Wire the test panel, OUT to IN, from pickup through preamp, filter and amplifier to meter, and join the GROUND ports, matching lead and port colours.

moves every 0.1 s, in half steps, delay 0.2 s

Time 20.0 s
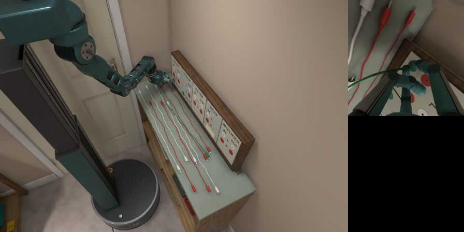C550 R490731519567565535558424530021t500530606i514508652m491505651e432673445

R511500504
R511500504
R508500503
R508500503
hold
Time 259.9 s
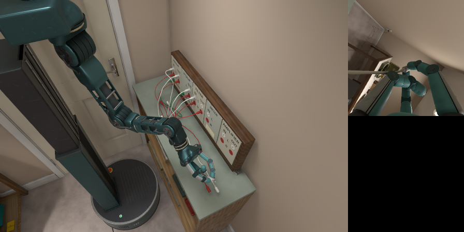C550 R534685326565516426510401488021t500530606i510506650m487507652e442676396

R531398418483496486500
R528386430482496484500
R521380444482498484500
R516372462484498483500
R511370475484498483500
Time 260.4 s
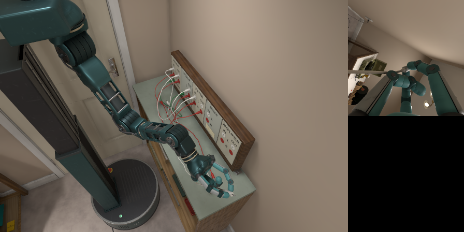C550 R541661307568498427499400501021t500529606i510506650m487507652e451670386

R508372483482498484500
R505376487482498484500
R504388489484498485500
R503402492487498486500
R504416494488498488500
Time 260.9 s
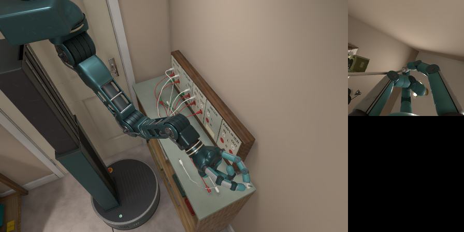C550 R543628301568477430484403516021t500530606i510506650m487507652e458662378

R503426497489500490500
R503436497490500492500
R501442497491500491500
R501446497491500491500
R501446497491500491500
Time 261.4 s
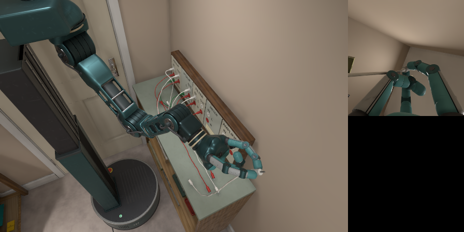C550 R544606300565463433474407526021t500529606i510506650m487507652e464655373

R501452497492500493500
R501460497493500494500
R500476500
R500490500
hold
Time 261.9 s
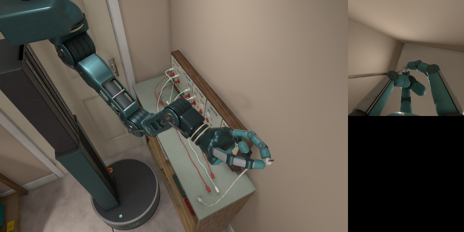C550 R545595299563456436469410532021t500530606i510506650m487507652e466652371

hold
hold
R491500519
R481498541498498496500
R470498570496496495500
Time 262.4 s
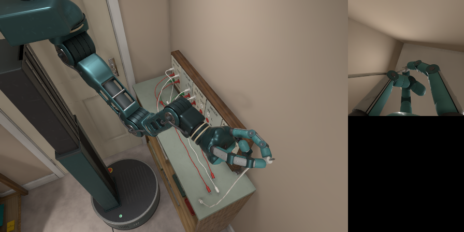C550 R544595299563456436469410532021t500529606i510506650m487507652e467651370

R463496593493494494500
R456498616492492493500
R452500627492492493500
R452510631495496494500
R456520632496496495500
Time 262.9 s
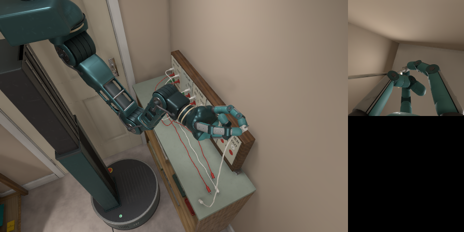C550 R535594321564450441463413534021t500530606i510506650m487507652e462661380

R461532632
R463538631
R464544630
R464550628
R466558625503500501500
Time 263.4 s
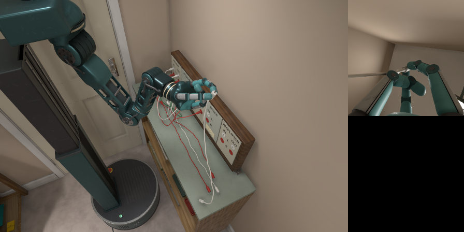C550 R525601355564448444461415535021t500529606i510506650m487507652e451673400

R468566624503500503500
R472574618504500505500
R475580614505500506500
R475586610505500506500
R475590610506500508500
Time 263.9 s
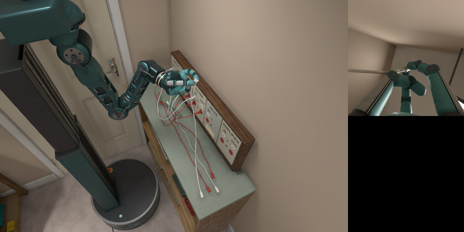C550 R516619389565452442464412532021t500530606i510506650m487507652e429681415

R476596603507500510500
R479602595510500513500
R482612587512498517500
R485616579514494520500
R493618567511486528500
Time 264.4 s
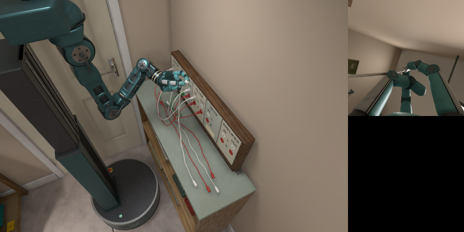C550 R510645414570463439472407524020t500529606i510506650m487507652e421681416

R501618552508476536500
R509606535504468542500
R514594522503462545500
R518582516501460546500
R521576512500460544500
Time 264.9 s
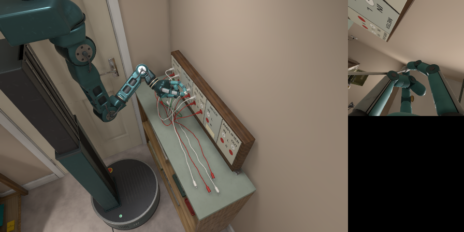C550 R510671426587488451495402517021t500530606i510506650m487507652e417682413

R522570510500460544500
R522564510500460544500
R519556509500460544500
R521550508500460544500
R520544506500460544500
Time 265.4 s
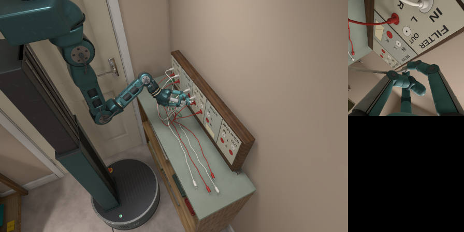C550 R516693430595528488530407522020t500529606i510506650m487507652e413682410

R523540507499460542500
R526536508498462540500
R528532509498468534500
R532524512500478524500
R530520513499488513500
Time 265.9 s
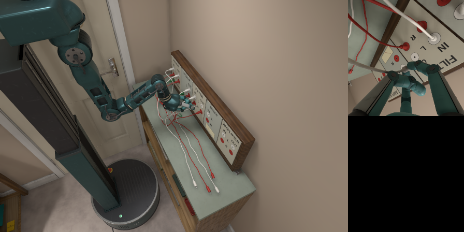C550 R522704433579559517551422536021t500530606i510506650m487507652e427681414

R519510509
hold
R501498502500500500500
hold
hold
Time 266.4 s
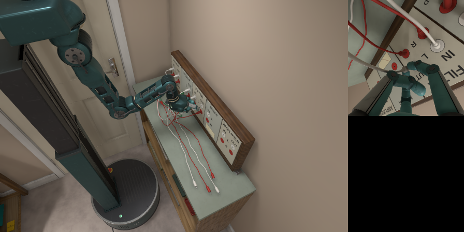C550 R526706435574564521554425539020t500529606i510506650m487507652e433680415

hold
R503502501503496492500
R503502503507492486500
R506502504506494489500
R509500505
R511500506
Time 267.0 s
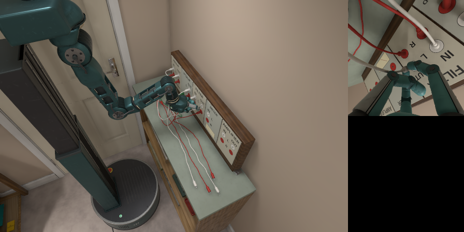C550 R527707436577559525548421539021t500530606i510506650m487507652e430680414

R511500504
R508500503
R505500502
hold
hold
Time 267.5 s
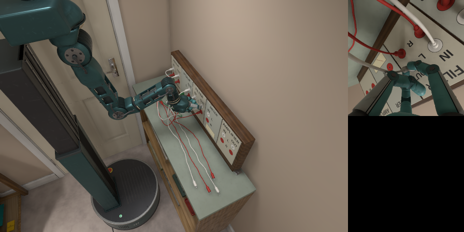C550 R529707437577558526547421538020t500529606i510506650m487507652e432680415

hold
hold
R506500504
R511500506
R514500507
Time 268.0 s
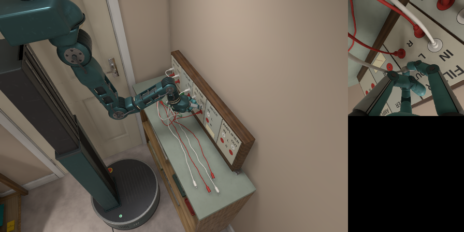C550 R529707437577558526547421538021t500530605i510506650m487507652e432680415

R514500507
hold
hold
R505500502
R503500501
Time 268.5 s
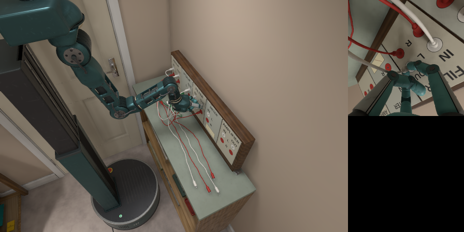C550 R531706437577558526547421538020t500529606i510506650m487507652e434680415

R503502501
hold
hold
Rt500500501i501501498m498501499
Ri509505499m493504500
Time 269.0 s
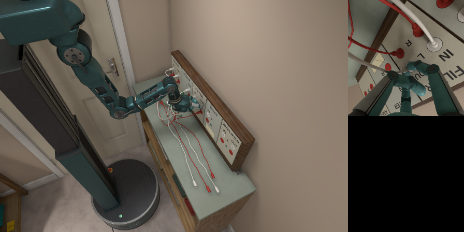C550 R531706437577558526547421538020t500530605i510506650m487507652e434680415

Ri509505499m491505500
Ri509505498
Ri504503502m499500501
Rt500500499i500500504m503498501
Rt500500498i497498503
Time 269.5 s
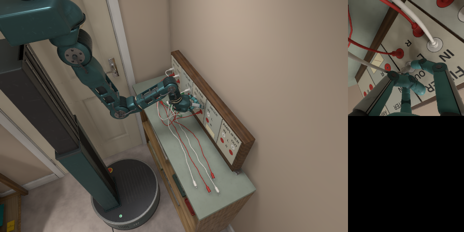C550 R531707438577558526547421538034t500529607i520511648m479512652e434680415

Rt500500499i497498502
hold
Rt500500501
hold
Rt500500501
